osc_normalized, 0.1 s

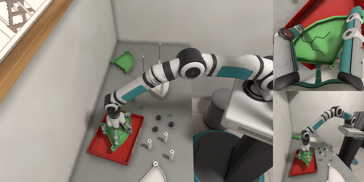R 651 354 84, 0 -1 -100, 98 18 -1, 129, tips 0 -74 147, 106 -35 136, 43 58 147, -42 58 147, -105 -34 136. Base. Camera 233 787 1110, 34 -54 -77, -88 -48 -5

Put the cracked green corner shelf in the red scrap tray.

[0.003, 0.005, -0.006, 0.000, 0.000, 0.000, -0.44, 0.000, -0.008, -0.001, 0.000, 0.000, 0.000, -0.002, -0.006, 0.000, 0.007, -0.001, 0.000, 0.008, 0.004, 0.007, 0.000, 0.000, 0.000]
